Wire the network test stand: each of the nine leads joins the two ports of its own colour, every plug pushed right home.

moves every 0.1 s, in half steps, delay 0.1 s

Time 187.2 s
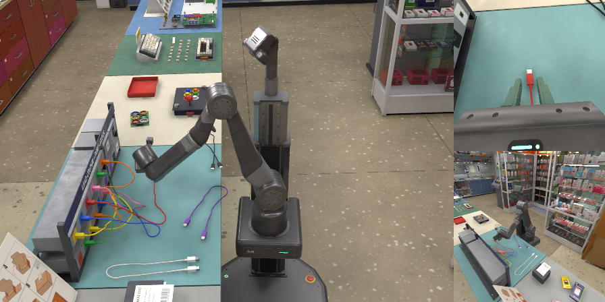C533 R416796666496574567600500506028e490696625

R501524511502498501500
R501532517
R501536517502500501500
R501534515
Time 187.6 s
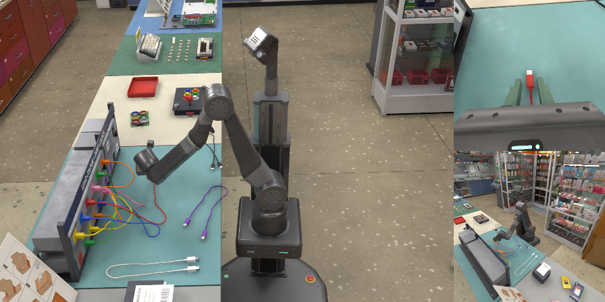C533 R416803670495573568600500507028e485698626

R500528513
R502516507
hold
R503498499
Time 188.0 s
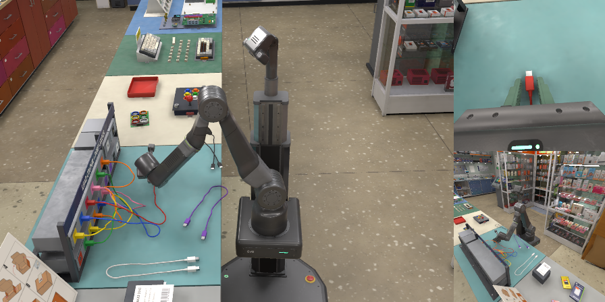C533 R416807671495573568600500507028e483699627

hold
R500498500500500500472
hold
hold
hold
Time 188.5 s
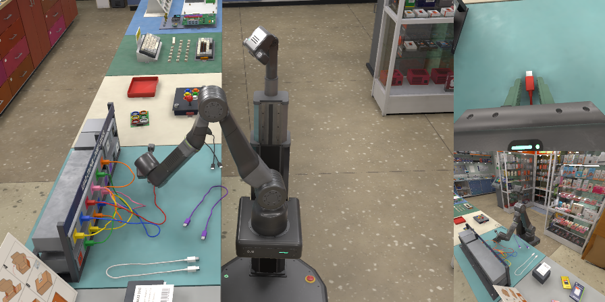C533 R415806671495573568600500507015e483699627

R503500499
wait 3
R503482490
R504460482500498500500
R503434470500490500500
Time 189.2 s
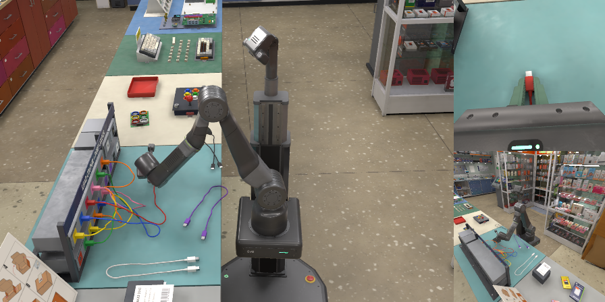C533 R416804670495573568600500507015e486698626

R504416461500482500500
R505404451500476500500
R505404445500472500500
R502416429500470500500
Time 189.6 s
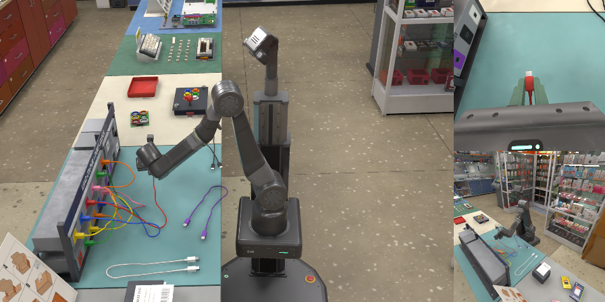C533 R416786661486573566598500521015e502692625

R501434412500472500500
R499458397500472500500
R497478390500470500500
R497490386498470499500
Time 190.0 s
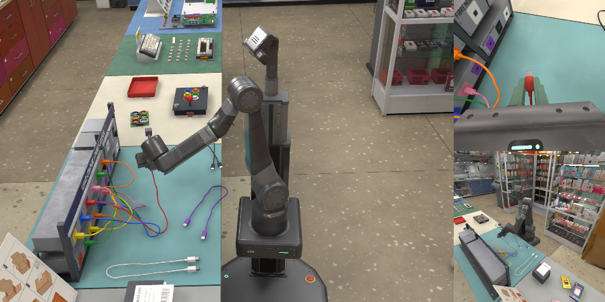C533 R416774642472573562591500541015e512689623

R497494384498470499500
R497496384498470499500
R499496384498470499500
R498496382498470499500
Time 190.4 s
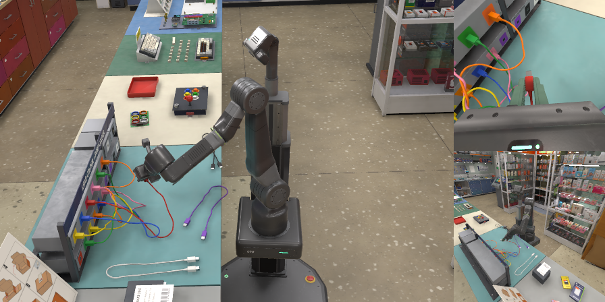C533 R415773618459574554580500560015e514689619

R498496382500470500500
R497496384500470500500
R497496384498470499500
R495496383498470499500
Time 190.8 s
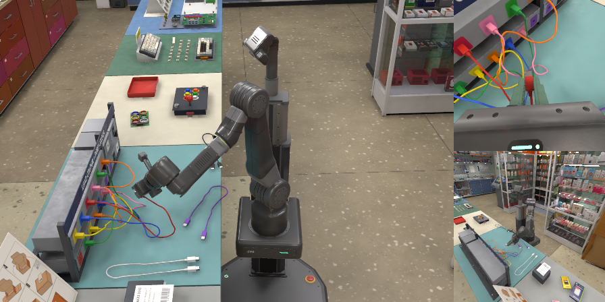C533 R415772593449574544565499576015e513690613

R496496381498470499500
R498494382498470499500
R497496384500470500500
R490500386500470500500
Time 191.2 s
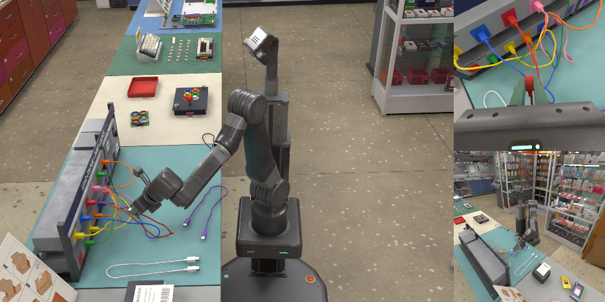C533 R414771567441575531546500589015e511693604

R478510392498468499500
R456530414498468499500
R432548443498470499500
R416562473498470499500
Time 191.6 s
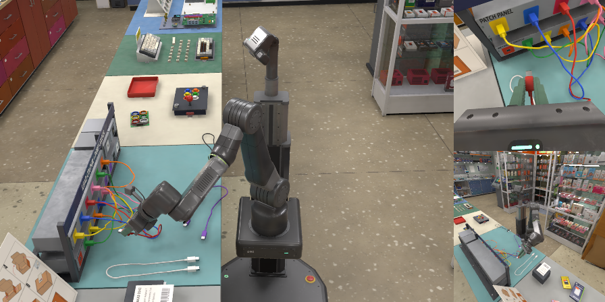C533 R407775546436575517525499597015e503698594

R410566492500470500500
R413564504499472502500
R420560506497476501500
R437548505497484501500
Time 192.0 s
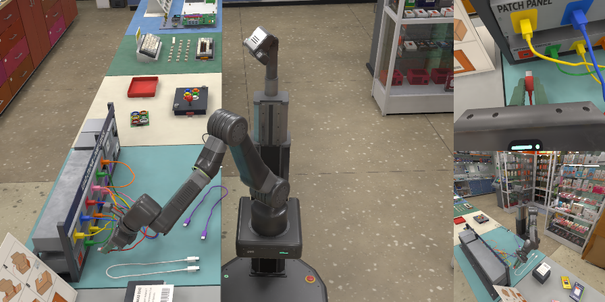C533 R388789544434575504505499600015e491704590

R456532505500492500500
R480514504
R495504503
hold
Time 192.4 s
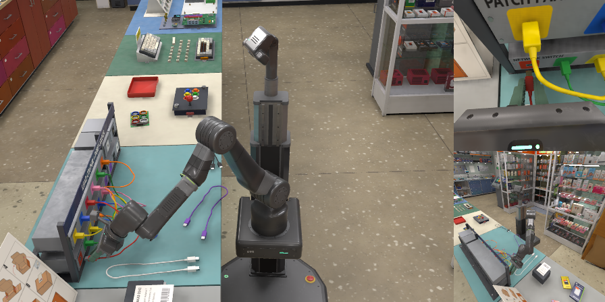C533 R380795544434575500499500600015e486707589

hold
hold
hold
R503496505
hold
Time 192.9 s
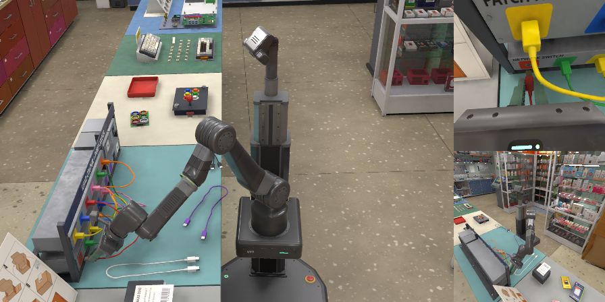C533 R380795544434575500499500600015e486707589

hold
hold
R495500503
R489500503
R487500502
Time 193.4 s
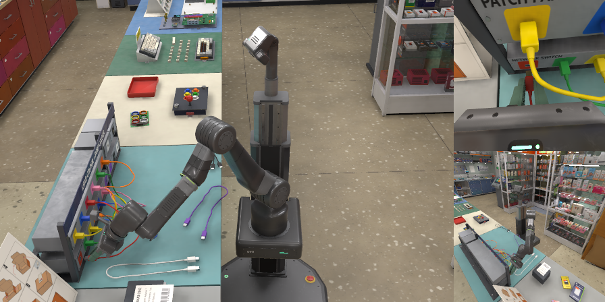C533 R380795545434575500499500600015e485708589

R487498502499500502500
R487496502
R485498501
R481500500
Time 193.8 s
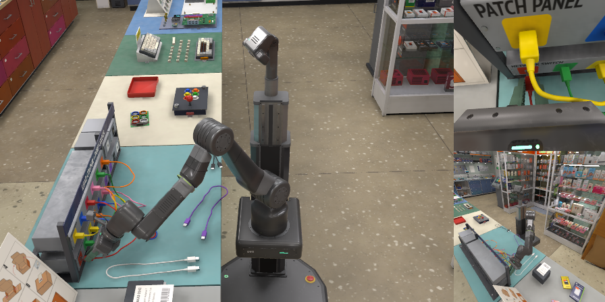C533 R377795544433575500499500600015e483709588

R477502501499500502500
R477506501501500504500
R477510499500498506500
R479506500499498502500
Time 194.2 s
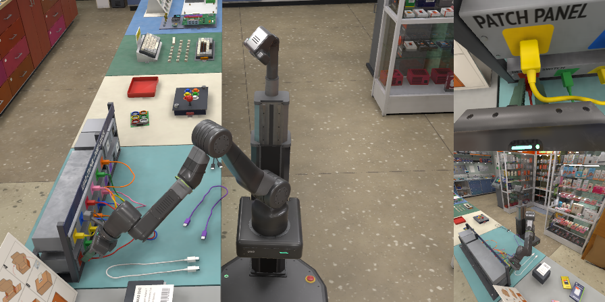C533 R374795544432573500500500600015e482710588

R483500501
R493500502501500496500
R501498503
R503498503
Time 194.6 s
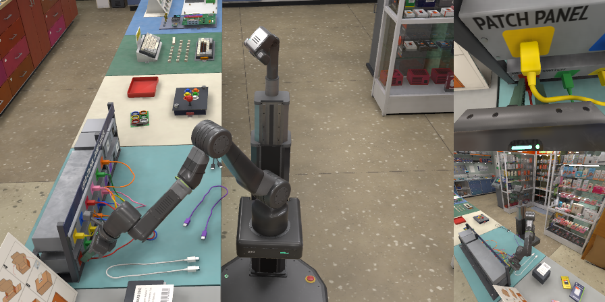C533 R374795544433574499499500600015e482710588

R501498503
hold
hold
R501498503501502498513
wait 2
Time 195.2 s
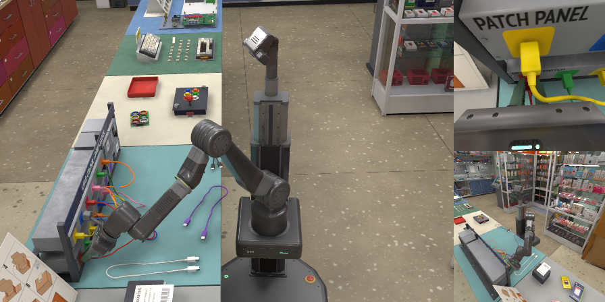C533 R374795544432574499499500600015e482710588

hold
hold
hold
hold
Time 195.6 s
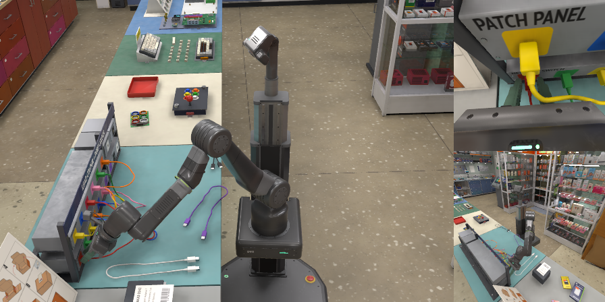C533 R374795545433574500500500600028e482710588

hold
R510484501
R523466501499496497500
R541442505499486497500
R556432514501476498500
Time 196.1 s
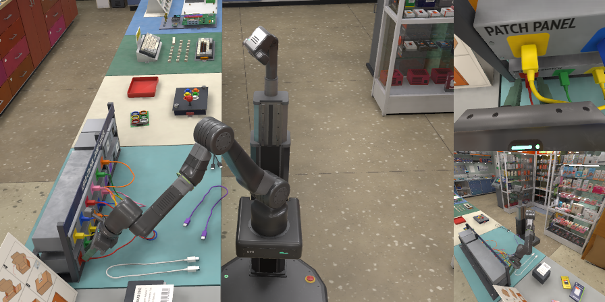C533 R378789545433574497495500600028e487706591

R576444533500468500500
R587470551500464500500
R589492564500462500500
R587508570500462500500
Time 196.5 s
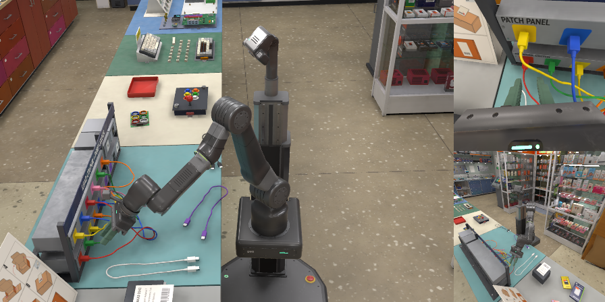C533 R395782554436574480470500595028e502694606

R581514568500464500500
R575514562501468498500
R566512555501472498500
R562512549503472499500
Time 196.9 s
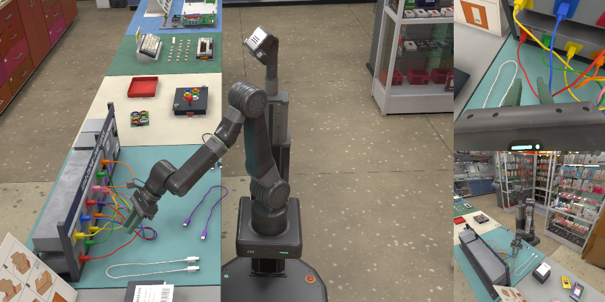C533 R411785567443574465448501586028e515689618

R559512546502474501500
R557512544500474500500
R559512546501474498500
R562512549501472498500
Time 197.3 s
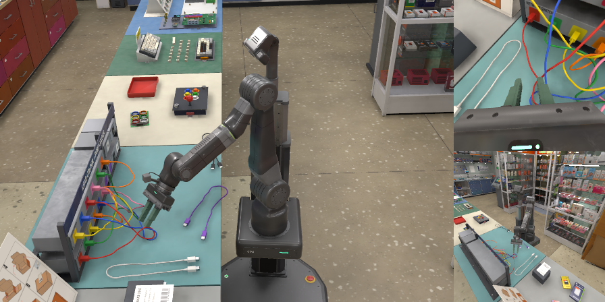C533 R423787578450574455433500574028e523688626

R568512556500470500500
R575514560500466500500
R582516566502462501500
R585518569503460499500
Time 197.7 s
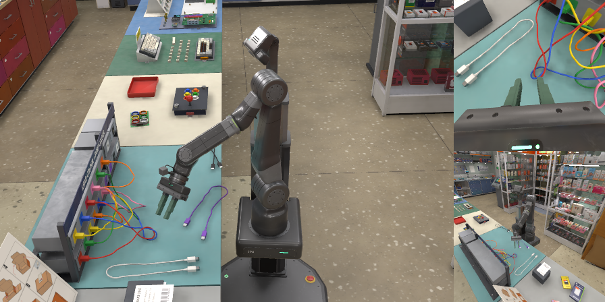C533 R438790590462574445417500556028e533687631

R586518567501462498500
R577520560500464500500
R557522544500472500500
R536524524503482499500
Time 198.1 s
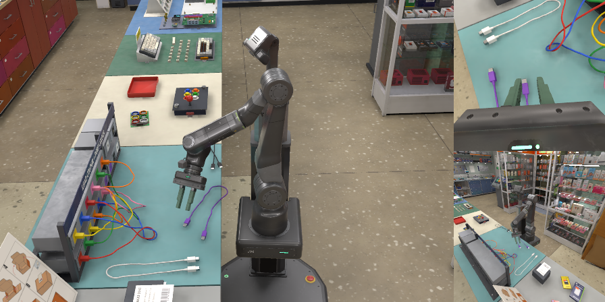C533 R454794603476573436406500535028e536687631

R516516509
R506506502
hold
hold
hold
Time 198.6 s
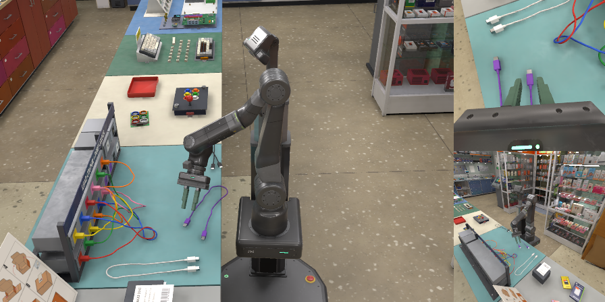C533 R456796604479574437405500531028e535687631

hold
R501502498
R499502497
hold
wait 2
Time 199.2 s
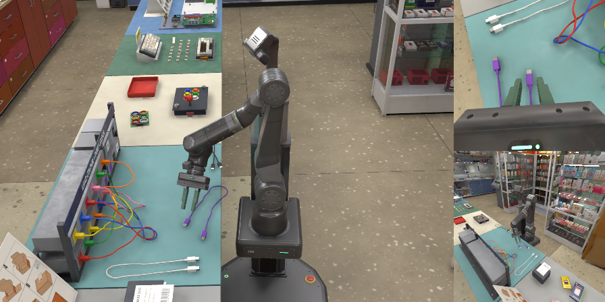C533 R455797604479575437405500532028e534687631

R500512494498500499500
R500524487
R497534484
R497536484499500502500
R497534484
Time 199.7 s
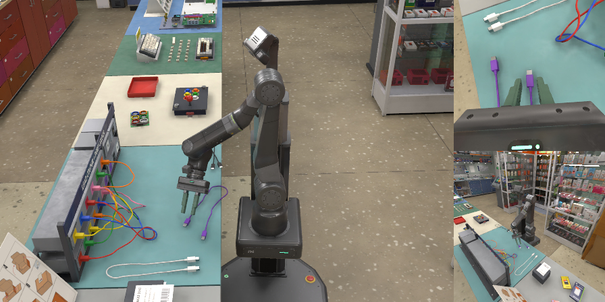C533 R455802601479574436405500531028e527687631

R498526487
R500516494
R501506498
hold
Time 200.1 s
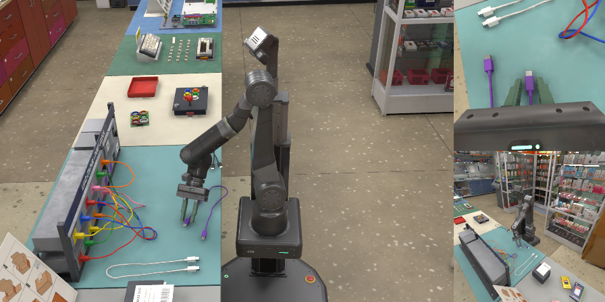C533 R454807599479574436405500531028e522688631

hold
R503498499500500500472
hold
hold
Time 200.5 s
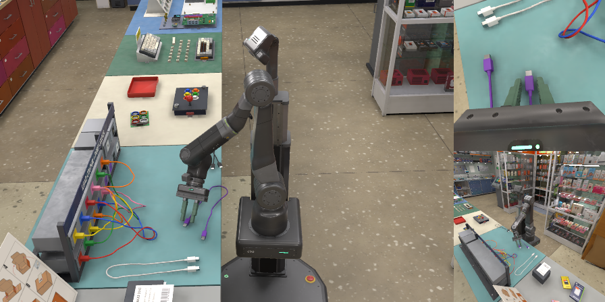C533 R454807599479574436405500531024e522687631

hold
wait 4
R503484505
R506464514
R510440526500508500500
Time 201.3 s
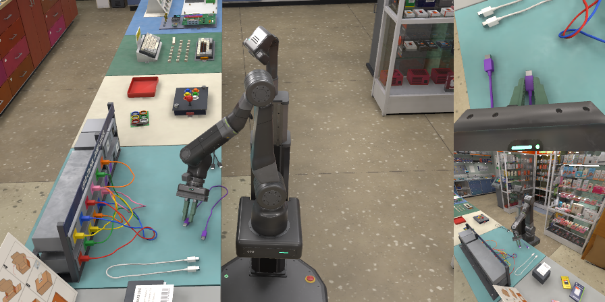C533 R454805600479574436405500532015e527687631

R510422535500520500500
R498414546500528500500
R478416554500530500500
R455430563500532500500
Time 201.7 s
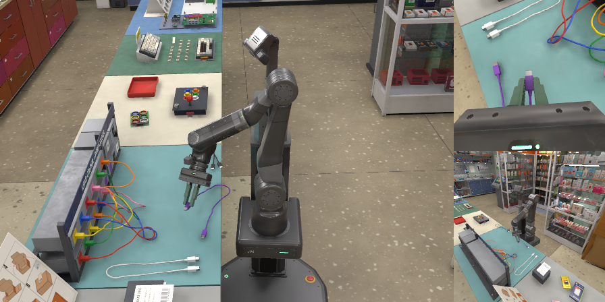C533 R455788609469574440411500545015e547688631

R436444568500534500500
R423456570500534500500
R417462568502534501500
R415466567502534501500
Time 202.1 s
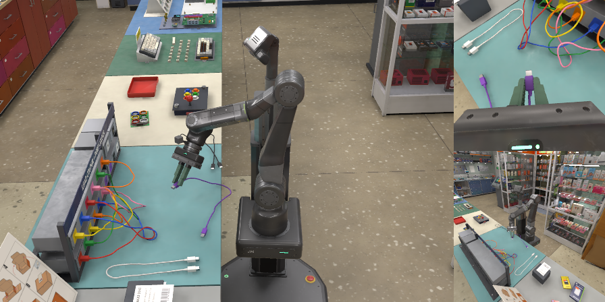C533 R441777623456574449424501565015e544688629

R417466568502534501500
R417464568500534500500
R419464569500534500500
R419466569502534501500
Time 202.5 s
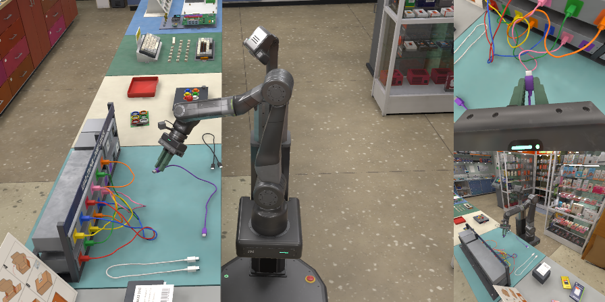C533 R423769638445574461443501582015e534687631

R417468568502534501500
R415482563502534501500
R413504556500534500500
R418536539499534502500
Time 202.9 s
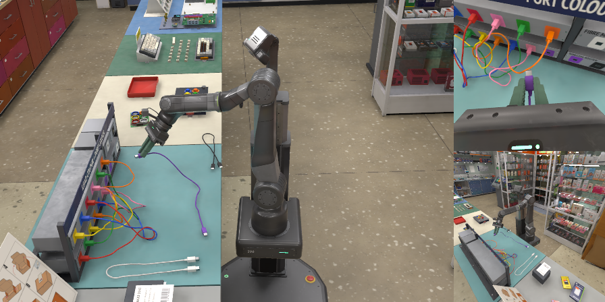C533 R405764652438575476465500594015e520688634

R426566522501534503500
R437584507502532501500
R446588499502530501500
R456580494502524501500
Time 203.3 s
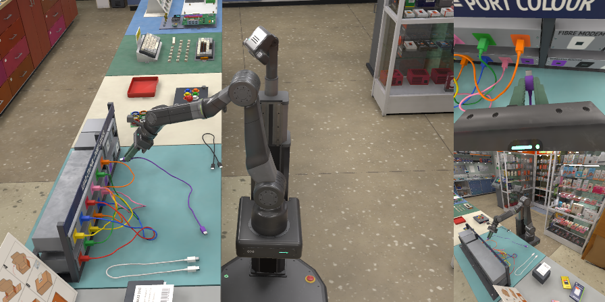C533 R389778657434575492488500599015e504691635

R465568491500518500500
R479550481
R488534471
R490526474
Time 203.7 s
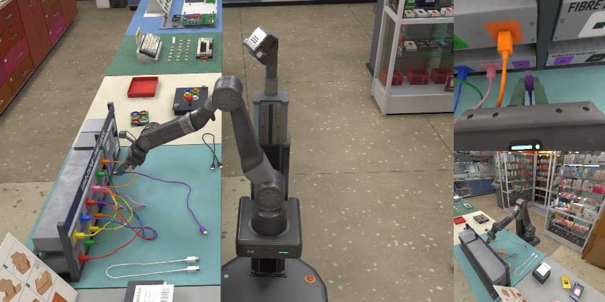C533 R382791655434575499499500600015e494694634

R485526482
R489516490
hold
R503498499
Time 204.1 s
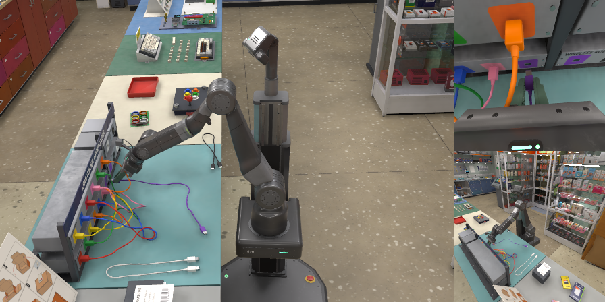C533 R379796652433575499499500600015e490696633

hold
hold
R496498499
R490498499501502498500
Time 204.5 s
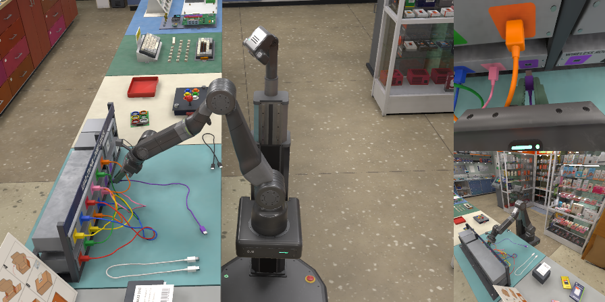C533 R379796652433575499499500600015e490696633

R488498498
R488498498
R485498500
R484498499
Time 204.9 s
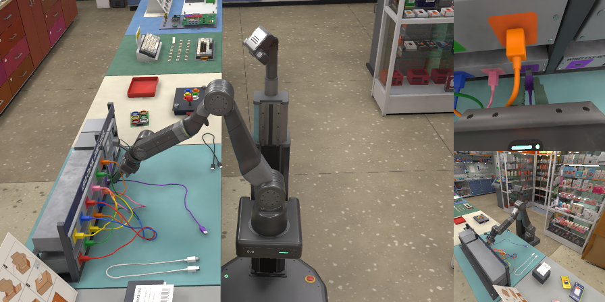C533 R376796652434575500500500600015e488697633

R482500498
R477502499499500502500
R478506497501500504500
R478508497501500504500
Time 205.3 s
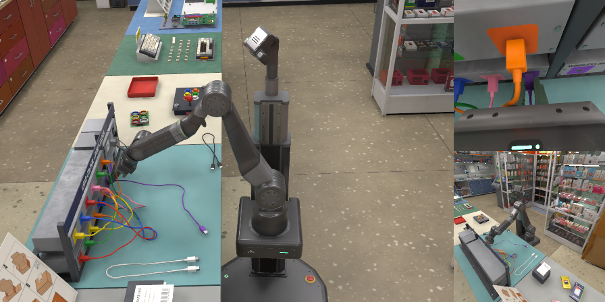C533 R373796652432574500500500600015e485698633

R480506498500500500500
R483500501499500496500
R494500500499500496500
R503500499499500496500
